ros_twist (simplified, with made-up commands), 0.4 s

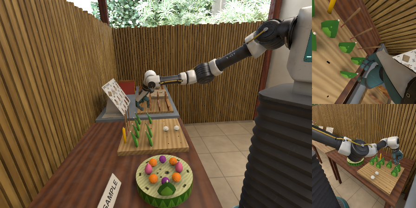R 353 -733 127, -38 -17 -91, 85 -44 -27, 27, tips 15 26 124, 24 68 126, 7 68 125, -10 40 66, -21 39 60. Base. Camera 788 150 493, -48 -81 -33, -85 52 -4

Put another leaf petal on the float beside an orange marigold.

twist: {linear: {x: -0.017, y: -0.026, z: -0.045}, angular: {x: -0.01, y: 0.02, z: -0.06}}
gripper: {position: 0.027}
thumb: {thumb_x: 0.000, thumb_y: 0.000, thumb_z: 0.000}
index: {index_x: 0.000, index_y: 0.000, index_z: 0.000}
middle: {middle_x: 0.000, middle_y: 0.000, middle_z: 0.000}
ring: {ring_x: 0.000, ring_y: 0.000, ring_z: 0.000}
little: {little_x: 0.000, little_y: 0.000, little_z: 0.000}
cmd_vel: {linear: {x: 0.000, y: 0.000}, angular: {z: 0.000}}
